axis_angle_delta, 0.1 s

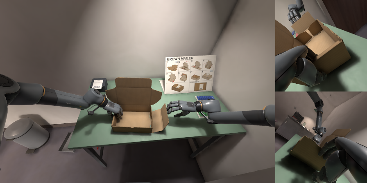R 502 -223 90, 7 61 -79, 10 78 62, 47, tips 17 15 124, 26 79 125, 6 79 125, -15 78 121. L 519 142 26, 0 0 -100, 3 100 0, 4, tips 17 -38 123, 24 -58 125, 6 -59 124, -14 -60 121. Base. Head -1 45. Camera 133 -1 654, 71 -1 -70, -1 -100 0

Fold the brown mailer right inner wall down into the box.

right position: 0.1 2.9 1.6; rotation: 0.99 -0.14 -0.01 3.3; gripper: 4.7; thumb: 0.0 0.0 0.0; index: 0.0 0.0 0.1; middle: 0.0 0.0 0.0; ring: 0.0 0.0 0.0
left position: 0.0 0.0 0.0; rotation: -0.33 -0.82 0.47 0.1; gripper: 0.0; thumb: 0.4 -2.3 -1.0; index: -0.1 1.6 -0.7; middle: 0.0 0.6 -0.3; ring: 0.0 0.3 -0.1
base: 0.0 0.0 0.0
